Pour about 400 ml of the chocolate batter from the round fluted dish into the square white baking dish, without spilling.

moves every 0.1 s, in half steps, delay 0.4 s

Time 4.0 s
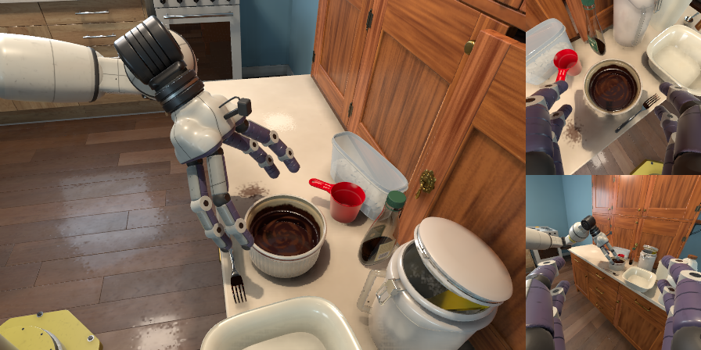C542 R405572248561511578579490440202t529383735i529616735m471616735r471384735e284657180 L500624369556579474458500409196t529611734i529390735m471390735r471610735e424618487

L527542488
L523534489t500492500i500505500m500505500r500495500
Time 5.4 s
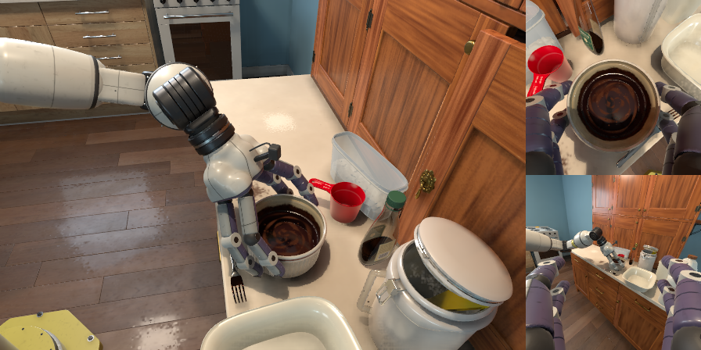C542 R405572248561511578579490440202t529383735i529616735m471616735r471384735e284657180 L513642364556579474458500409163t529595735i529407735m471407735r471593735e423627483

Lt500464500i500551498m500548497r500451497
Lm500548497
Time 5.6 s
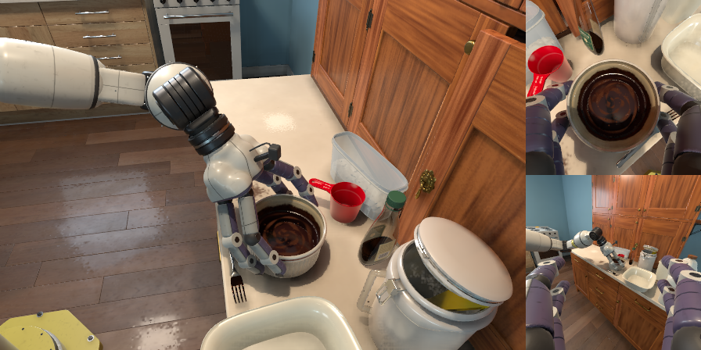C542 R405572248561511578579490440202t529383735i529616735m471616735r471384735e284657180 L513642364556579474458500409159t529593735i529409735m471411736r471590736e423627482

Lr500453498
hold
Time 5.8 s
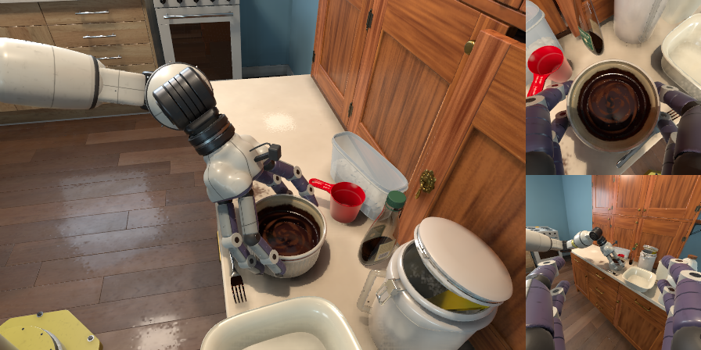C542 R405572248561511578579490440202t529383735i529616735m471616735r471384735e284657180 L513642364556579474458500409156t530592735i529410735m471413735r471587735e423627482

hold
L500494502
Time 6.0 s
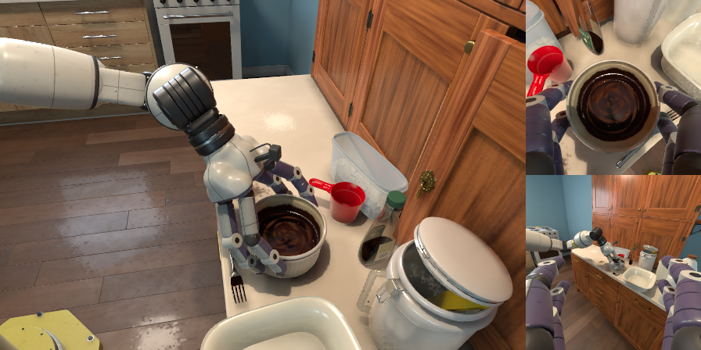C542 R405572248561511578579490440202t529383735i529616735m471616735r471384735e284657180 L513642363556579475458500409153t530590735i529411735m471414735r471586735e423627482

L500488502
L500476502
L500460502
L498438500
L494418500
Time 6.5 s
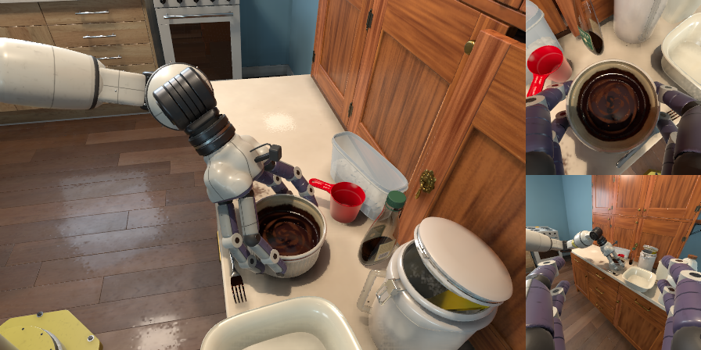C542 R405572248561511578579490440202t529383735i529616735m471616735r471384735e284657180 L513642363555579475458500409153t530589734i529411735m471414735r471586735e423627482

L494410496500502500500
L491408488500506500500
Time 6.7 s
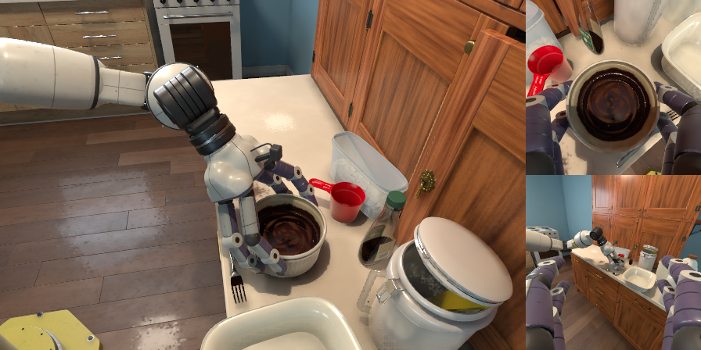C542 R405572248561511578579490440202t529383735i529616735m471616735r471384735e284657180 L513642364555579475458500409153t530589734i529411735m471413735r471586735e423626482

L486422467500512500500
L479440447500518500500
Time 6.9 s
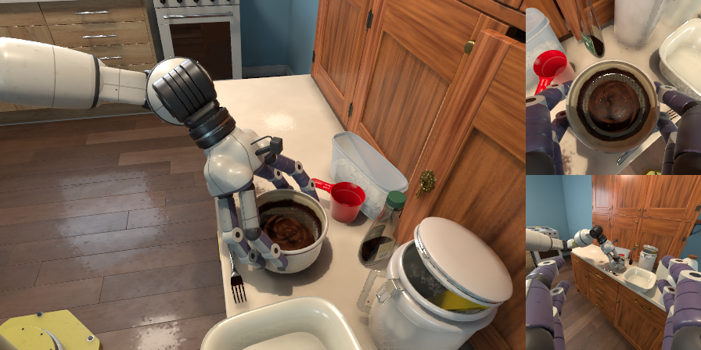C542 R405572248561511578579490440202t529383735i529616735m471616735r471384735e284657180 L513637364556579474458500409153t530589734i529411735m471413735r471586735e424624481

L476464435500522500500e520498457
L474480433500524500500
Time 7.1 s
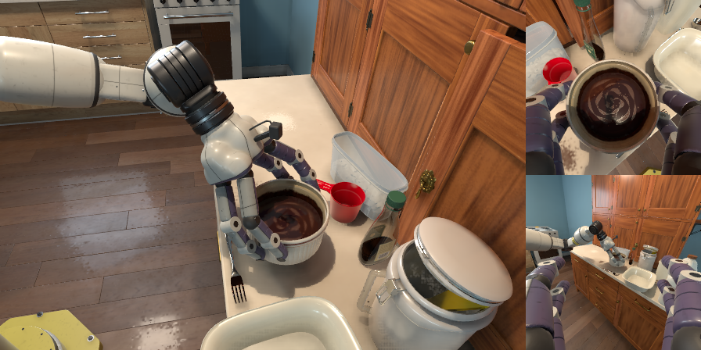C542 R405572248561511578579490440202t529383735i529616735m471616735r471384735e284657180 L513628364555579474458500409153t530589734i529411735m471413735r471586735e427621480

L476488439502524502500
L479484443504524504500
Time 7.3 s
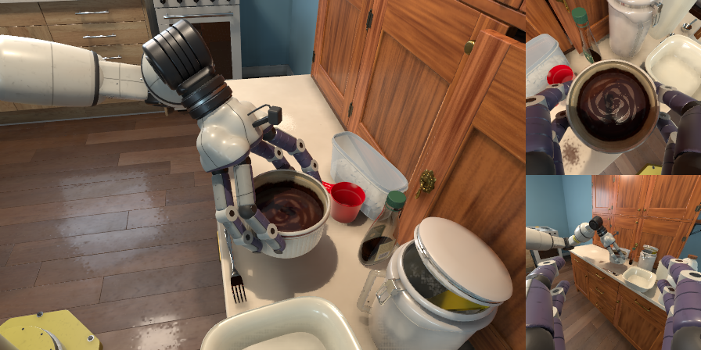C542 R405572248561511578579490440202t529383735i529616735m471616735r471384735e284657180 L511621361554579472454500411153t530589734i529411735m471413735r471586735e429618477

L477482445506524508500
L477480445507522510500
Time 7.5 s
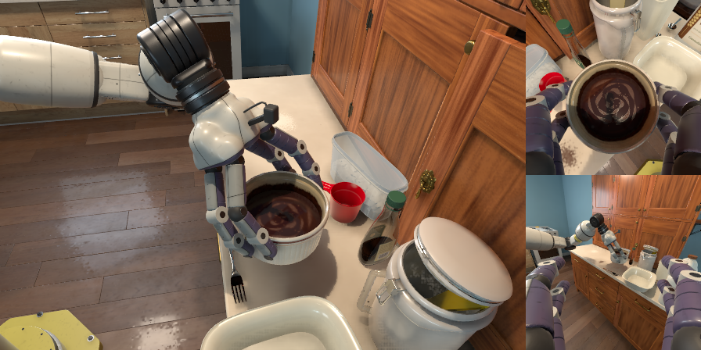C542 R405572248561511578579490440202t529383735i529616735m471616735r471384735e284657180 L509617353551579467446500416153t530589734i529411735m471413735r471586735e432617472

L479478445509520510500
L479476445511520511500
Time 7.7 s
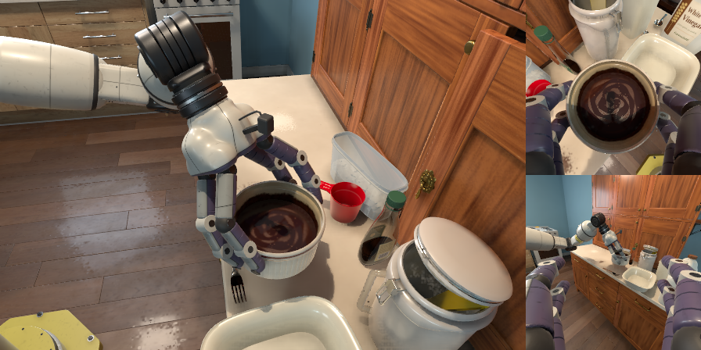C542 R405572248561511578579490440202t529383735i529616735m471616735r471384735e284657180 L506617346547580464439500421153t530589734i529411735m471413735r471586735e433617467

L477476447513516511500e524460436
L479474449513512509500e525442444
